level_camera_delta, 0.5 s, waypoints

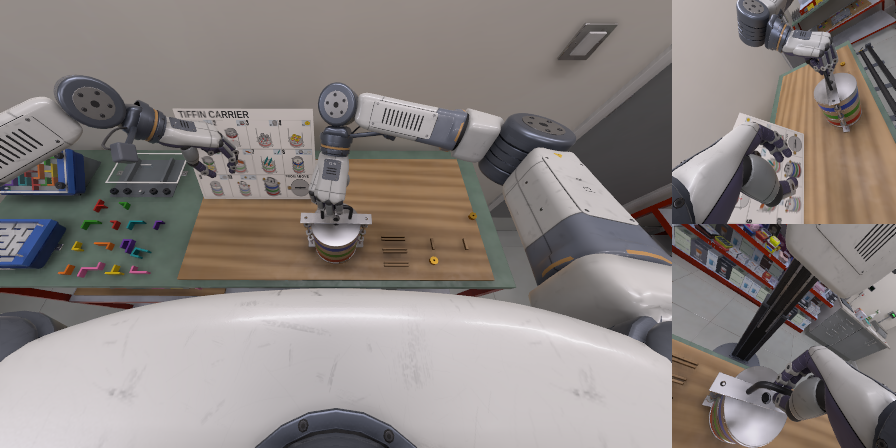R 1 468 280, 0 100 -1, -20 -1 -98, 0, tips 15 37 124, 24 51 125, 6 51 125, -10 40 64, -21 39 58. L -271 414 354, 1 100 -1, -88 1 -47, 28, tips 15 -25 124, 24 -68 125, 6 -69 125, -10 -40 66, -22 -40 59. Base. Head 0 63. Camera 718, 0 89 45, 100 0 0

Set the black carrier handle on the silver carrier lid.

R500519500500500500500t500501501i499499500m500500500r500500500l500500500 L500500500500500500501t500500500m500500500r500500500l500500500 B500500500
